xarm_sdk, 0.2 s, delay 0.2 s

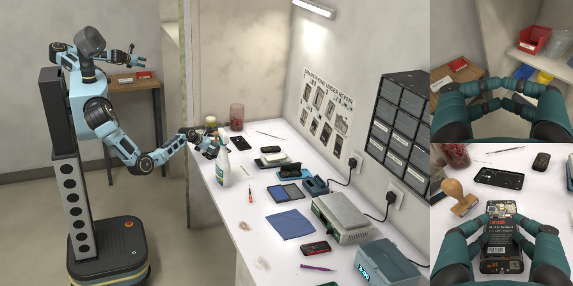R 624 -48 34, 73 25 -64, 32 -95 0, 36, tips 19 -26 131, 19 26 131, -19 28 132, -19 -29 131. L 356 602 319, 70 59 -41, 64 -77 0, 0, tips 19 6 108, 19 -7 108, -19 -6 108, -19 7 108. Base. Camera 105 -1734 1087, 25 83 -50, 96 -29 0
right.set_servo_cartesian([623.7, -48.3, 33.6, -179.9, -50.5, 18.7])
right.set_gripper_position(271)
right.move_thumb(18.6, -26.2, 131.4)
right.move_index(18.6, 25.6, 131.3)
right.move_middle(-18.6, 28.5, 131.5)
right.move_ring(-18.6, -28.5, 131.5)
left.set_servo_cartesian([356.0, 602.3, 319.5, 179.9, -65.8, 40.2])
left.set_gripper_position(0)
left.move_thumb(18.6, 6.5, 108.4)
left.move_index(18.6, -6.6, 108.5)
left.move_middle(-18.6, -6.3, 108.3)
left.move_ring(-18.6, 6.8, 108.2)
base.move(0.0, 0.0, 0.0)

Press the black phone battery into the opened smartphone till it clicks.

right.set_servo_cartesian([623.5, -48.6, 31.9, -179.9, -50.5, 18.7])
right.set_gripper_position(299)
right.move_thumb(18.6, -32.3, 131.5)
right.move_index(18.6, 31.7, 131.3)
right.move_middle(-18.6, 4.0, 122.5)
right.move_ring(-18.6, -4.0, 122.5)
left.move_thumb(18.6, 5.5, 107.8)
left.move_index(18.6, -4.7, 107.4)
left.move_middle(-18.6, -4.7, 107.1)
left.move_ring(-18.6, 5.7, 107.4)
base.move(0.0, 0.2, 0.0)
